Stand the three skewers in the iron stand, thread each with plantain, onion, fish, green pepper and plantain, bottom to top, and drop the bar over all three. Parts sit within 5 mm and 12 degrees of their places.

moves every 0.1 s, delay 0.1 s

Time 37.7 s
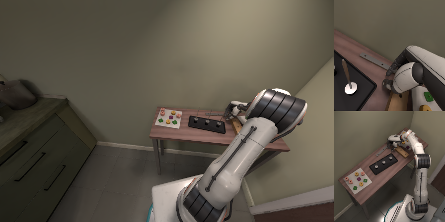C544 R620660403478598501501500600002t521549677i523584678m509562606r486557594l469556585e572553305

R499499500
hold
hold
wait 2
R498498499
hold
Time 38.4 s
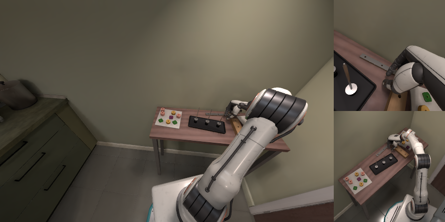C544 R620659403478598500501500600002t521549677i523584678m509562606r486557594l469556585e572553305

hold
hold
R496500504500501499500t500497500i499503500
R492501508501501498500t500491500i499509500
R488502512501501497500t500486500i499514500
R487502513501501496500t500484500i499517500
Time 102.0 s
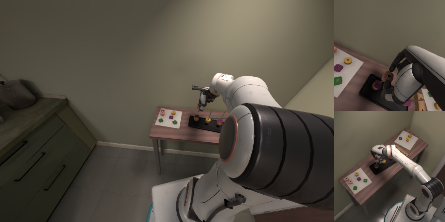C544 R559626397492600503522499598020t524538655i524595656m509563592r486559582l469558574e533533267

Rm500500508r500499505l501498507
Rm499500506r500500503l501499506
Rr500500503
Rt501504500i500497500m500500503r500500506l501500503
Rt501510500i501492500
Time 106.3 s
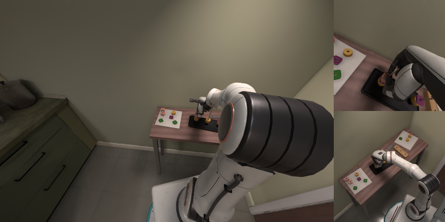C544 R559647397492600503522498598007t524546655i526587657m506562605r486557594l470556584e535534274

R500461500t499486501i500512499
R495457499500502500500t500498498i503502500
R482468500500506500500t500504498i503497500
R471486501499510500500m501500500
R467502501499511500500i499499500m502500500
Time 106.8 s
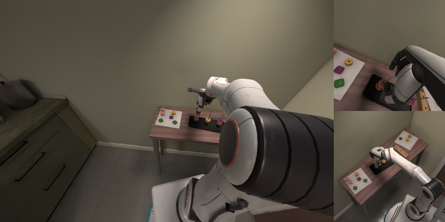C544 R554630397492600504528498596027t523532655i527600656m504562605r486557594l470556584e533533266

R468510501500511500500
R467514501500511500500i498500500m502500500
R465517501500512500500
R465518502500512500500i499500500
R462520502500513501500
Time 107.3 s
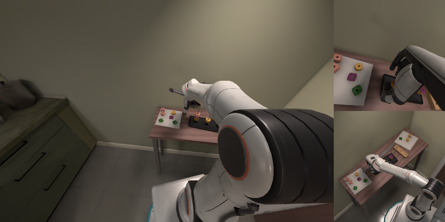C544 R534637398494600506550498586026t523533655i525600656m507562605r486557594l470556584e533533268

R459523501499514501500m501500500
R457525501499515501500i499500500
R457525502500515501500
R456526501500515501500
R457525501500515501500
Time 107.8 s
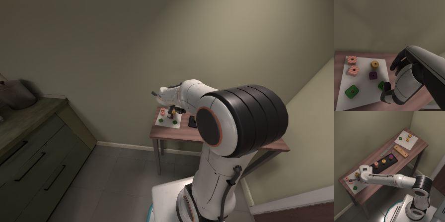C544 R513649399495600507570499571026t523533655i524600656m508562605r486557594l470556584e528535281

R458525501499515501500
R460524502499514501500
R466521501499511501500
R475516500500508501500
R487508500500504501500
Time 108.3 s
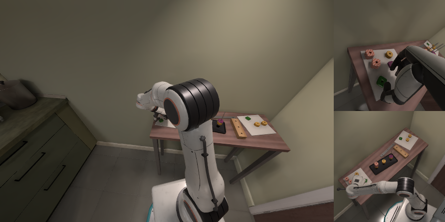C544 R492662399497600507586499551026t523533655i524600656m508562605r486557594l470556584e514542298

hold
hold
R502498499500500501500
R501500499
R501507499
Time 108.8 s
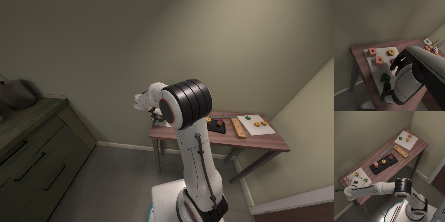C544 R490664399496600508588500548026t523533655i524600656m508562605r486557594l470556584e511543301

R501515499
R501516499
R501512500
R501505499
R501501499
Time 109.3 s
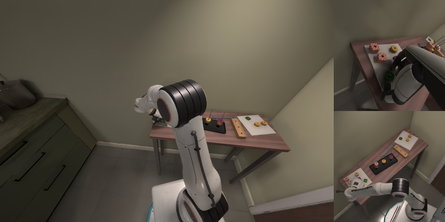C544 R490670400496600507587500549026t523533655i524599656m508562605r486557594l470556584e510545303

hold
R501500499
Rt501504500i500498500
Rt501509500i501493500
Rt501512500i501488500
Rt500501500i500499500m500500499
Rt500501499i500499499m500500496r500501496l501500497
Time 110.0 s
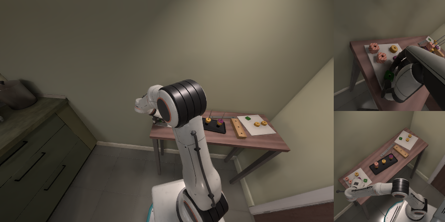C544 R490670399496600508587500549015t524541655i525593656m509562605r486557594l470556584e509545303

Rt500502498i500499498m500500495r500500496l501501496
Rt500504499i500496499m500500495r500500496
R502494499m500500496r500500496l501501496
R504488499500499500500t501504499i501496499m500500496r500500496
R515482499500495500500i501496499m501500496r500501496l500501497
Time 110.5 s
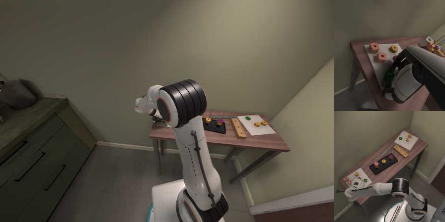C544 R490670399496600507587500549014t524542654i524593656m509562598r486557588l470557580e510545303

R527479498500491500500m501500496r500501496l500501497
R537474498500488501500t500504499m500500496r499501496l500501497
R541471498500486500500i500496499m500500496r499501496l500501497
R543470498500485500500m500501497l500501497
R543470497500486500500t500505499m500502498r500502498
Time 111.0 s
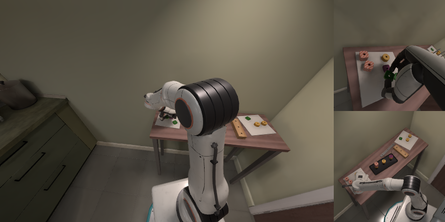C544 R504658399494600506577500563013t524542654i525592656m509562592r486558582l469559574e521538291

R544470497501486500500
R543470498501485499500
R542471498500486499500i501495498m500500499r499502499
R543471498500486499500
R540474498501487499500
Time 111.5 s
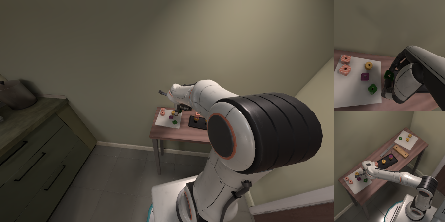C544 R527642398493600504557501582014t524543655i524592656m509564590r486560580l469559572e532534273

R536477498501488499500
R533479498500489499500
R533481498500489499500
R533483498500489500500
R532487498500489500500
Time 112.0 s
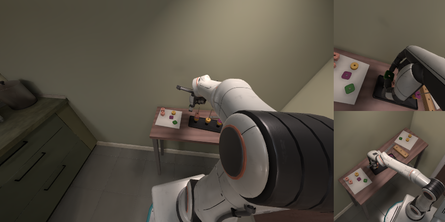C544 R547630397493600503536500593014t524543655i525592656m509564589r485561579l469559572e533533265

R529493498500490500500
R520497499500493499500
R509499499500497499500
hold
hold
